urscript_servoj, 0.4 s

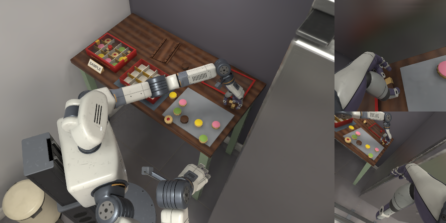R joints 113 75 -56 132 -64 93 -148, 320 -231 335, 0 0 -100, 82 57 0, 96, tips 15 -12 123, 21 106 124, 4 106 125, -13 107 122, -28 104 102. L joints 69 15 -33 40 64 -78 -33, 736 170 42, -14 -9 -99, -71 70 4, 31, tips 15 -15 124, 15 -78 126, 6 -44 74, -10 -41 66, -21 -39 60. Torso joints 641. Base. Camera 166 -507 1238, 17 52 -83, 94 -33 -1
servoj([1.9722, 1.3093, -0.9735, 2.3068, -1.1107, 1.6190, -2.5787]) # right
rq_move(0) # right
set_thumb([0.015, -0.012, 0.123]) # right
set_index([0.021, 0.106, 0.124]) # right
set_middle([0.004, 0.106, 0.125]) # right
set_ring([-0.013, 0.107, 0.122]) # right
set_little([-0.028, 0.104, 0.102]) # right
servoj([1.1966, 0.2666, -0.5720, 0.7033, 1.1113, -1.3612, -0.5765]) # left
rq_move(173) # left
set_thumb([0.015, -0.015, 0.124]) # left
set_index([0.015, -0.078, 0.126]) # left
set_middle([0.006, -0.044, 0.074]) # left
set_ring([-0.010, -0.041, 0.066]) # left
set_little([-0.021, -0.039, 0.060]) # left
set_torso([0.641])
set_base([0.000, 0.000, 0.0000])

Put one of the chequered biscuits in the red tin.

servoj([1.9723, 1.3078, -0.9736, 2.3066, -1.1109, 1.6190, -2.5772]) # right
servoj([1.1927, 0.2731, -0.5725, 0.7104, 1.1046, -1.3462, -0.5898]) # left
rq_move(175) # left
set_thumb([0.015, -0.016, 0.124]) # left
set_index([0.015, -0.077, 0.126]) # left
set_base([0.000, 0.000, -0.0002])
